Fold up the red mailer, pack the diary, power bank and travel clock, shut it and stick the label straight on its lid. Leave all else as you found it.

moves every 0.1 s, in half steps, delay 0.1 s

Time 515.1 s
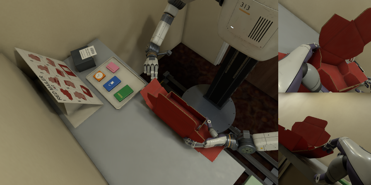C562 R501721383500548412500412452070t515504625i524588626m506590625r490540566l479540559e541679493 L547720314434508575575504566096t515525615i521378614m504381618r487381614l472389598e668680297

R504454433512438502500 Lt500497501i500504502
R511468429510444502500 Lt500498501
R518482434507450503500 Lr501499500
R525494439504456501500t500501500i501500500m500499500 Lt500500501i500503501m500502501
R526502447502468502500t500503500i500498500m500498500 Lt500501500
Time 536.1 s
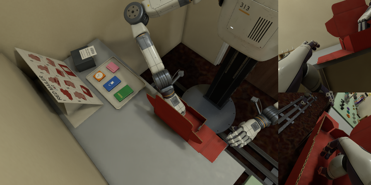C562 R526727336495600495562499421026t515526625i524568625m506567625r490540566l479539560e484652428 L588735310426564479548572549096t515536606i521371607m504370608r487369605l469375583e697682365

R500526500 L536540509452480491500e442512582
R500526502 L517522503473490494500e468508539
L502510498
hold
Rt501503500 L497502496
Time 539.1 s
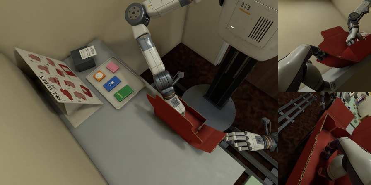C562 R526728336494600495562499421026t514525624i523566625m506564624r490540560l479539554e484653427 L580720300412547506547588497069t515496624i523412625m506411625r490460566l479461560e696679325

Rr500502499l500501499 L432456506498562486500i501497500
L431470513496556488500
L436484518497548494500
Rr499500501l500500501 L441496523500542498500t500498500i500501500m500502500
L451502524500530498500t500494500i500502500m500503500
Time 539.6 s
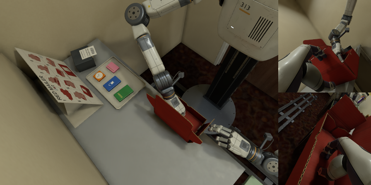C562 R526728336494600495562499421026t515525624i523566625m506564624r490542559l478541553e484653427 L564712305430555546546583470070t515496624i524410625m506411625r490460566l479461560e679672295

L459506521497518494500t500484499i499508500m500508499r500500498l500499498
L468506517495512493500t501474497i499514499m500513498r500500497l501500497
L476504514493510493500t502468493i499519498m500517497r500500497l501500497
L481504511493508493500t500508501i500501500m500499501r500500499l500500499
L484506513t499516503i501497501m500496502r500500502l500500502
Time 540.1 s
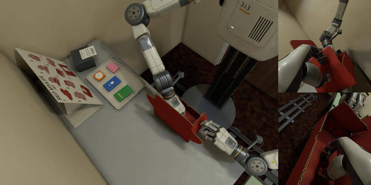C562 R526728336494600495562499421026t515525624i523566625m506564624r490542559l478541554e484653427 L556712311441560554545580459023t516465620i523427624m506428623r490460563l479461557e666675290

L484508513497502496500i501493502l500500503
L484506513t499502500i501497501m500502500r500500503
L485506510497502496500t500495500i500501500m500501500r500500501
L485506508497502496500t500489499i500504500m500503500r500499499l500500499
L487508508490502489500t501484497i499507499m500506499r500500497l500500497
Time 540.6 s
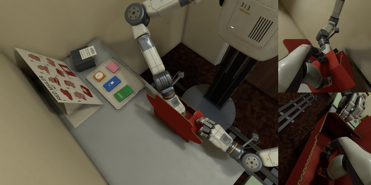C562 R526728336494600495562499421026t515525624i523566625m506564624r490542559l478541554e484653427 L553714314444564554546577456041t515480624i523425625m506423625r490460566l479461560e663675289

L489508508481502481500t502479495i499510498m500510498r500500497
L489508508476502473500t501487498i500507499m500505499r500500497l501500497
Rt501508499r500500499l501500499 L487508508473502472500t501496499i500501500m500499500r500500497
L485510510473502472500t501500500i500498501m500496501r500499498l500499498
L487512510474502474500
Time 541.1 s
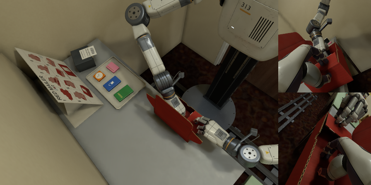C562 R527728336494600495562500421026t514524624i523565625m506564624r490542559l478541554e484653427 L552716315460582540558557442028t515473623i523431625m506428624r491460561l479461555e660667283

L491516507474502474500l500499500
L493518505474502474500r499500501l500500501
L492516503476502475500t500495500i500502500m500503500
L494514501478502477500r500500501l500500501
L498516498481500479500r500500501
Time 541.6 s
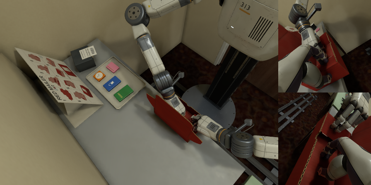C562 R526728336494600495562499421026t514525624i523566625m506564624r490541559l478541553e484653427 L551718316481596519567527431030t515474624i523430625m506427625r490459561l478460556e652657275

L497516496481500481500
Rt501507499 L497514496483500482500i500502500
L499514496483500484500
L499512496486500486500t500499500
L499512496488500486500t500497499i500503499m500503499l501501501
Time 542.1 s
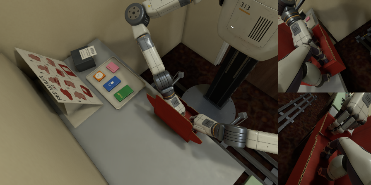C562 R526728336495600495562499421026t514525624i523566625m506564624r490541559l478541553e484653427 L552721316496600503569505428026t515470623i523431625m506429625r490459562l478460556e644653272

L501510496488500486500t500497499
L501510496488500488500i500503500m500502500
L501508496497500496500
L501506496507500505500
Rt501508499 L501504494512500510500t500499500m500501500
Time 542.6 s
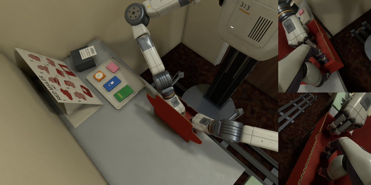C562 R526728336495600495562499421025t515525624i523566625m506564624r490541559l478541553e484653427 L552722316503600497569495428021t515468623i523433625m506431624r490460562l479461557e639652271

L503504493514500512500t500498500i500503500
L501502494512500510500t500496499i500504499m500502499
Lt501495499i500505499m500503499l500499499
Lt501495499i500506499m500504499r500499499
Lt501494499
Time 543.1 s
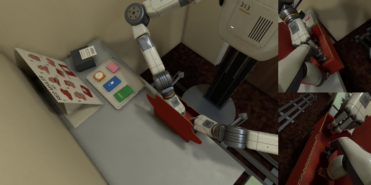C562 R526728336495600495562499421026t514525624i523566625m506564624r490541559l478541553e484653427 L552722315496600504569506428018t515466622i523433625m506432624r490459562l479460556e644653272

Lt500493498i499507498m500504499l500500499
L499504496502500502500t501491498i499508498m500505499r500500499
L499504496505500505500t501490497i499509498m500506499
L501504496509500507500t501489497r500500499
Rt501507499 L501504496509500507500t501487496i499510497m499507498l501500499
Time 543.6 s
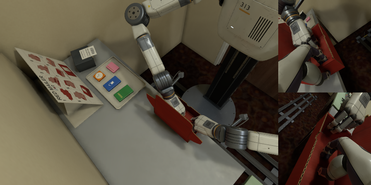C562 R526728336495600495562499421025t514525624i523566625m506564624r490541559l478541553e484653427 L553722315493600507569510428016t515465623i523434625m506434625r490459561l478460555e645654272

L499504496509500507500t501486495i499511497r500500499
L499506496509500509500t502485495i499511497m500508497
Lt502484494i499511497r500499499
Lt502483494i498512497m500509497l500499499
L498504498t502482493i498513496r500499499
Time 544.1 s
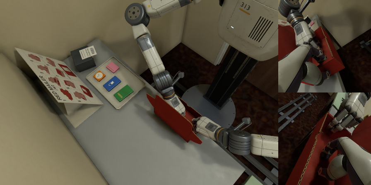C562 R526728336495600495562499421026t514525624i523566625m506564624r490541559l478541553e484653427 L553722315487598513569518430014t515464623i524435626m507434625r490458560l479460554e649655273

Lt502481493m499510496
hold
Lt503479492i498514495m499511495r500500499l500500499
hold
L498504498505502503500t503477491i498516495m500512495r500500499
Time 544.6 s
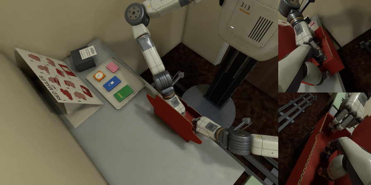C562 R526728336495600495562499421026t514525624i523566625m506564624r490541559l478541553e484653427 L553722315487598513569518430014t515463623i523435626m506435625r490458559l478459553e649655273

L497504496507500505500t503476490r499499499l500500499
L497504496507500507500
L498504498507500509500t503475488i498517493m499514494r500499499
L496504499509500509500
L496504499509500509500t504474487i498518493m499515493r500500499
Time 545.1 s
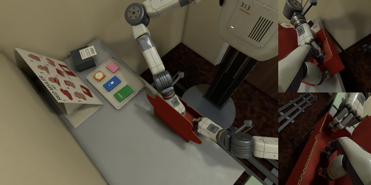C562 R526728336495600495562499421026t514525624i523566625m506564624r490541559l478541553e484653427 L553722315482597518567526431012t515463622i523435625m506435625r490457557l478459552e652657274

Rt501508499 L496502499507500505500
hold
Rr500501499 Li498513495m500510495r500500499l500499499
Lt504475488i498512496m500509496
hold
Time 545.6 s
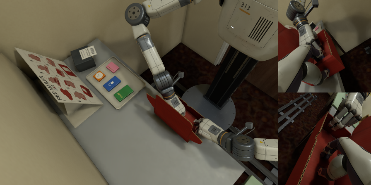C562 R526728336494600495562499421026t514525624i523566625m506564624r490542558l479541553e484653427 L553723314479596521567530431004t515460621i523441624m506441623r490457557l478458551e653658276

hold
L492506503495500495500
L490510504490502489500t503480491i499510496m499507497
L490514504488502486500t502483493i499508497m499505498
L490518504485500484500t502486495i499507498m499504499
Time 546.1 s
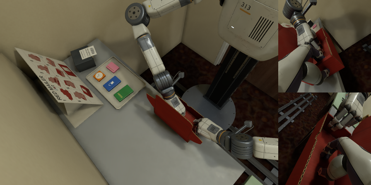C562 R527728336494600495562499421026t514524624i523566625m506564624r490542558l479541553e484653427 L553723314484597516567523430004t516460621i523441624m506440623r490457556l478458551e651657275

L490524504485500484500t501488496i499506498m500503499
L492528501485502482500t501489496m500503499
L492532501485502482500t501489497i499505498
L494536499485500482500t501490497i499504498m500502499
Rt502507499r500500501 L496534499492500487500
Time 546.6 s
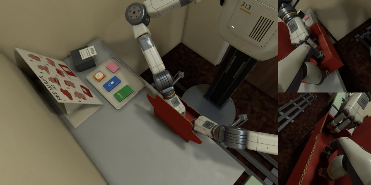C562 R527728336494600495562499421025t514525624i523566625m506564624r490542558l479541553e484653427 L553724315496600502569504427005t516462622i523442624m506441623r490457554l478458551e644654272

Lt500489496i500503499
hold
Rl500500501
Lm499500500
Lt500489497i499502500
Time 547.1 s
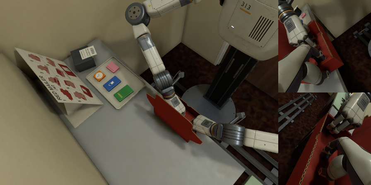C562 R527728336494600494562499421025t514525624i523566625m506564624r490542559l478541554e484653427 L552724315498600499569501427006t516463623i523442623m506442622r490457554l478458551e642653272

L499528496t500492498
L500524498t500497499i500501500m501500500r500500501
L502518500t500501500i501499500m501499500
L502510500t500503500i501497500m501497500
L502504500t500504500i500495500m500495500
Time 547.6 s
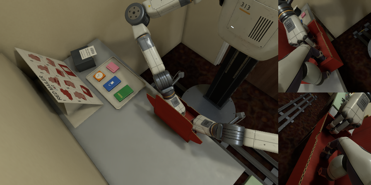C562 R526728336495600495562499421025t514525624i523566625m506564624r490542559l478541554e484653427 L552724315498600499569500427009t516465623i523442624m506441623r490457554l478458551e642653272

R498524502 L502496500t500520501i500482501m500482502r500501504l501502503
L500490500t499531501i500474502m500476503r500502509l501503505
L498486498t499537500i500464501m500469503r500502506l501502506
L497480496t499526499i500476500m500473500r500501507
L497454496t500514499i500488499r500501503l500500504
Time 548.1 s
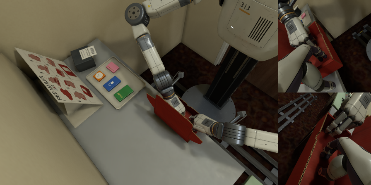C562 R526728336495600495562499421025t514525624i524566625m506564624r490542559l478541554e484653427 L553722315500600500569500427069t515496625i524411627m507413626r490459561l478461556e642652272

L497430494t500505499i500495499m500492499r500500502l500500502e506466489
L507434483508494497500r500500502e519462489
L517452469517486493500l501500501
L524472458529478489500i500499500
L525482452536470486500
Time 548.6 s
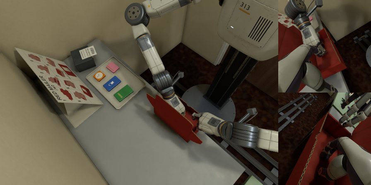C562 R526728336495600495562499421025t514525624i524566625m506564624r490542559l478541554e484653427 L556706312503600508574503433096t515510623i524396625m507396625r490460566l479461559e647645269

L527490449540468486500
Rt501507499r500500499l501500499 L526494447538468486500
L528496445538468486500
L526498447540468486500
L525498452540468486500
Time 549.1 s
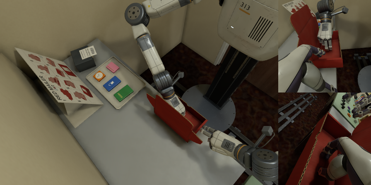C562 R526728336495600495562499421025t514525624i524566625m506564624r490542558l479541553e484653427 L564703300507589544591512461096t515510623i524397625m507396625r490460566l479461560e659644271

L523498450538466486500
L513500453538468486500
L503500455538468486500
L488502461538468486500
L479504467539468488500
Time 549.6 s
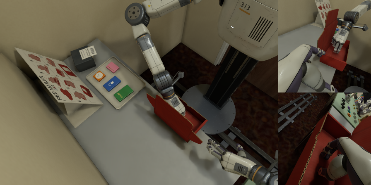C562 R526728336495600495562499421025t514525624i523566625m506564624r490542558l479541553e484653427 L568700289498567574599508495096t515510623i524397625m507396625r490460566l479461560e665645273

L469506470531474489500
L463504473521482493500
L458504488512490496500
L458504502
L463504522
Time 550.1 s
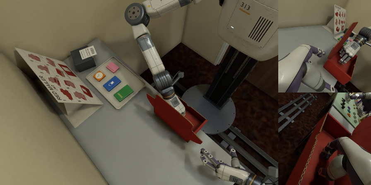C562 R526728336495600495562499421025t514525624i523566625m506564624r490542558l479541553e484653427 L559700284488550586599501513096t515510623i524397625m507396625r490460566l479461560e660649273

L469502533
L481502523
hold
hold
hold
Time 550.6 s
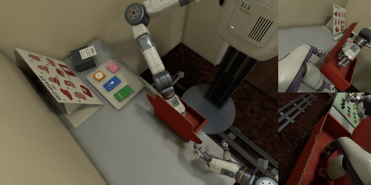C562 R526728336495600495562499421025t514525624i523566625m506564624r490542558l479541553e484653427 L554700290488550586599501513096t515510623i524397625m507396625r490460566l479461560e656651273

hold
hold
L497504496
hold
L497504496
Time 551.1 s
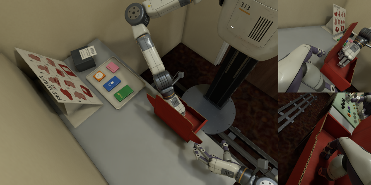C562 R526728336495600495562499421025t514525624i523566625m506564624r490542558l479541553e484653427 L554700290488550585599501513096t515510623i524397625m507396625r490460566l479461560e657651273

hold
hold
L512502510500498500500
L526504526500492500500
L532504538500482500500
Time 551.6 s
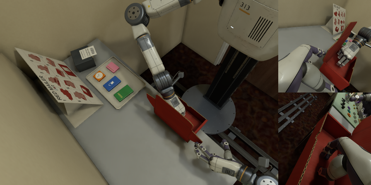C562 R526728336495600495562499421025t514525624i524566625m506564624r490542558l479541553e484653427 L556701292487551585599501515096t515510623i524397625m507396625r490460566l479461560e658650273

L529504546498474500500
L521504557496466503500
L510502567496464503500
Rt501508499 L495502574496462501500
Ri500499500r500500499 L481500574494462499500i502501500
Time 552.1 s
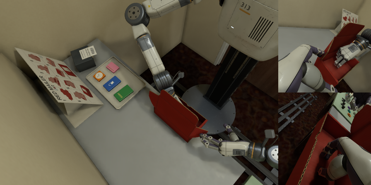C562 R526728336495600495562499421025t514525624i523566625m506564624r490542558l479541553e484653427 L561701306462553576591503542096t515510623i522395625m507396625r490460566l479461560e675645277

L473496559491466497500i503501500e471480480
Rl500501499 L468496541489472494500e454486475
L469500533488474490500e448502480
L462500532488472486500i502497499e437522483
L448498532487464482500i502496499e408540482
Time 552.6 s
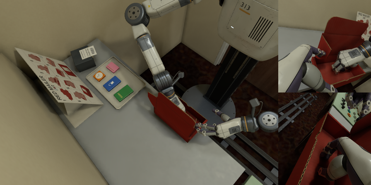C562 R526728336495600495562499421025t514525624i524566625m506564624r490542558l478541552e484653427 L554700318444561556573504568096t515510623i524400626m507396625r490460566l479461560e669642274

L440498528487462480500i502495498e382548486
Rl500499501 L442498517489464481500e380544494
Rt501507499r500500501 L450500506492470485500i501496499e397532500
L462502500494480489500
Ri500499500 L471502496497490492500i500495498
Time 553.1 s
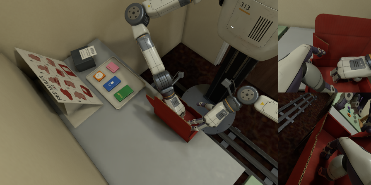C562 R526728336495600495562499421025t514525624i524566625m506564624r490542558l478541553e484653427 L542700323441574532549502587096t515510623i525396625m507396625r490460566l479461560e642652272

L483502495
hold
Li500499500
Li499499500
hold
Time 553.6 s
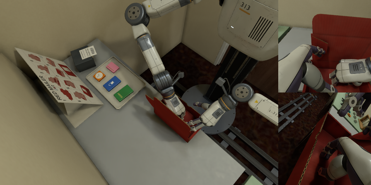C562 R526728336495600495562499421025t514525624i524566625m506564624r490542558l478541553e484653427 L540700323442576529547502588096t515510623i525395624m507396625r490460566l479461560e636654272

L507502495503506504500i499499500
L533504493506522511500
L556506485511538519500i500499500
L569508473514544522500
L567508463513538518500
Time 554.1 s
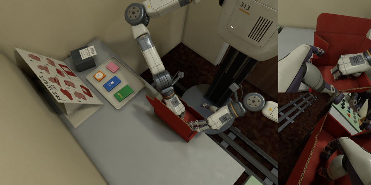C562 R526728336495600495562499421025t514525624i524566625m506564624r490542558l478541553e484653427 L546700322442570541559502581096t515510623i523395624m507396625r490460566l479461560e651649271

L555506461507522509500i501500500
L534504460
L518504459
L509504464
L503502477
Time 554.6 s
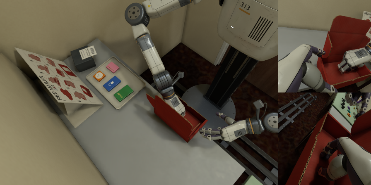C562 R526728336495600495562499421025t514525624i524566625m506564624r490542558l478541553e484653427 L559701312444563554572504569096t515510623i524396625m507396625r490460566l479461560e673640276

Li499500500
Rt501508499r500500499
hold
R500514502t501506500i500501501m500502501 L502502502498502498500t500487501i500509500m500510500
R501488504t501492503i500510503m500514503r500500502l501500502 L516504510492510499500t500484501i500511500m500512500
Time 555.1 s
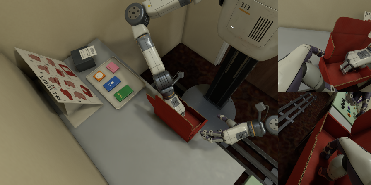C562 R526728336495600495562499421025t514525624i524566625m506564624r490542558l478541553e484653427 L559701311445563554572504569096t515509623i523397625m507396625r490460566l479461560e675639276

R503460506t501476502i502530502m500531502r500497504l500500503 L521504519482520499500t500486500i500510499m500512500e510480498
R505436505t500464499i500534499m500534500r500498506l500499503 L517502532469532499500t500488500i500511500m500512500
R502432510499502496500t500473497i499522497m500524498 L502502538461540498500t500486500i501513500m500512500
R492430513502508488500i499510497r500501503l500500502 L484504539459542498500t500485500i501513500m500512500
R479434521505514479500i500504499r500500502e490466538 L471506533459544498500t500489500i500512500m500512500
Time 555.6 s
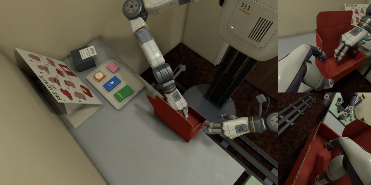C562 R527715338497600495561498420095t515492624i524601626m506602626r490540564l478540556e482648430 L563702318459577549587517546052t515485624i524419625m507418625r490460566l479461560e673635274

R469446537509520468500r500500502l501500502 L464508530459544496500t500492500i500512500m500512500
R462464554510526460500l501499502 L464506528457544497500t500500499i500501500m500501500
R458482569511528456500 L464504528457544499500t501488497i499506499m499505498r500500498l500500498e385444475
R457498573512528458500 L464506528459542498500t500499500i500502500m500502500r500500499l500500499e378440484
R452504570512528458500 L464508528459542496500t501488497i499509498m500508498r500500498l500500499e374438497
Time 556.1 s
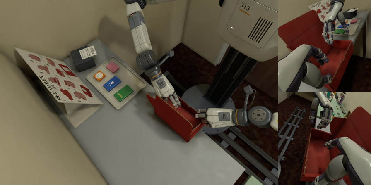C562 R519704351529596500539488409096t515490624i524604625m506604625r490540566l479539559e482643448 L554704325477593528597524498026t515471623i523431625m506429624r490460565l479461559e648626266

R447502565512528458500 L464510526457544497500t499504502i500501501m500500501r500500501l500500501
R442498554512528458500 L463510522459544498500t500496500i500502500m500502500r500500501
R436494544512528458500 L463512520459542498500t499506502i501498501m500499501
R435492540511528456500 L462516514457544499500
R437492536510528458500 L465520507463540498500
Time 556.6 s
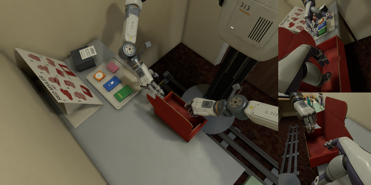C562 R505703367564577497509488401096t515490624i524604625m506604625r490540566l479539559e487643466 L544707330485599497587512452023t515471624i524434625m506433625r490460566l479461559e615609270

R435492526510528458500 L469524499473528498500i500499500
R437494510510524462500 L477530493484516498500
R443498485509520468500 L482536491492508499500
R450502463507514479500 L487540492
R458504448 L491540493e491540497
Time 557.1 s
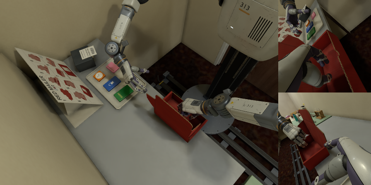C562 R489700369584552485484498401096t515490624i524604625m506604625r490540566l479539559e488645466 L537715328484597482576500435027t515474625i524433625m506432625r490460566l479461559e597604279

R479504443 L493540495e493538497
R518502447 L495542495e495540497
R538500458 L497540496e497538496
R527500480 L500534500
L500530502
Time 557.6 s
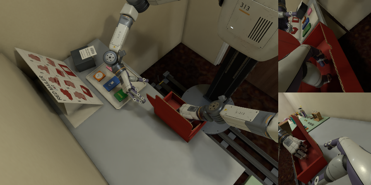C562 R489701356585550485483499402096t515490624i524604625m506604625r490540566l479539559e485649455 L536725327484597482576501435027t515474625i524433625m506432625r490460566l479461559e595615278

L498528500
L502528498
hold
L503526493t501499500i501495502
Lt502499500
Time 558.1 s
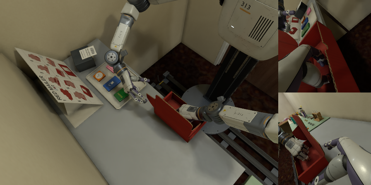C562 R490700356585550484482499402096t515490624i524604625m506604625r490540566l479539559e485649455 L535728328483597482576502435026t514475625i523436624m506432625r490460566l479461559e595619278

Li501494502
Li502493502
Lt502498500i502493503
R493502497 Lt503498500i502492503
Li502491503
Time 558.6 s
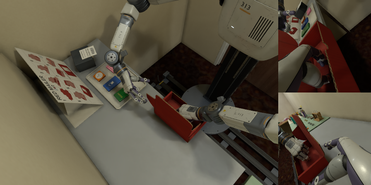C562 R490701356585550484482499402096t515490624i524604625m506604625r490540566l479539559e485649455 L535728328483597483576502435026t514475625i523436624m506432625r490460566l479461559e595619278

hold
Lt503497499i502489503
hold
Li503488503
R509502509500504500500 Li503487503
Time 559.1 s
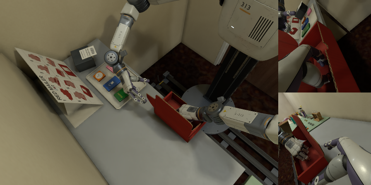C562 R490701356585550484482499402096t515490624i524604625m506604625r490540566l479539559e485649455 L535728328483597483576503435023t516473624i523436624m506432625r490460566l479461559e595619277

R528502524500508500500
R539502532500518500500 Li503486503
R545500529498526502500 Lt500500501i503485503
R556500520498532502500 Lt500501501i503484503
R566502508498536502500i500498501 L503528495
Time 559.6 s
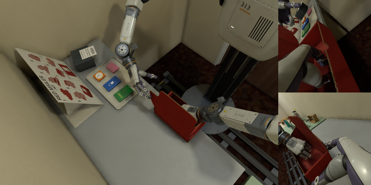C562 R499700362581552471467498406096t515490624i523606624m506604625r490540566l479539559e489646468 L535728328482597484576503435023t516472624i523436625m506432625r490460566l479461559e596620277

R570502495499538504500i501497501 Lt499502501i503483503
R572502483501538506500 L503528495
R560500472503534508500i502497501 Li503482503
R543496465505530509500e475476469 Lt499503500i503481503
R533494463510526511500i503496501e469480454 Lt499504500i504481503
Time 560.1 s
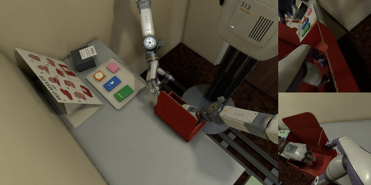C562 R516700359563556446437496423096t515490624i522606624m506604625r490540566l479539559e493642478 L535728328483597483576502435022t516471624i523436625m506432625r490460566l479461559e595619278

R530496461514528512500 Li504480503
R529500451518534511500i503498501 Lt499504501i504479503
R525500439520538511500 Li504479503
R515500441520536511500 Li504478503
R506500448517530507500
